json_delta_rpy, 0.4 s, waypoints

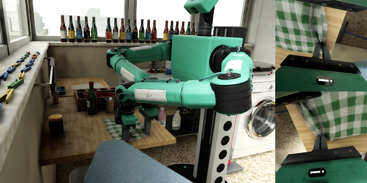R 437 155 15, 1 0 -100, -5 -100 0, 2. L 551 181 14, -1 -9 -100, 5 99 -9, 10. Camera 827 925 450, -38 -88 -28, -92 39 3

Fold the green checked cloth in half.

{"right": {"position": {"x": -0.1, "y": 0.0, "z": 6.9}, "rotation": {"roll": -0.1, "pitch": 0.1, "yaw": 0.0}, "grip": 0.03}, "left": {"position": {"x": -0.4, "y": -2.1, "z": 7.8}, "rotation": {"roll": 0.4, "pitch": 0.0, "yaw": 0.0}, "grip": 0.07}}
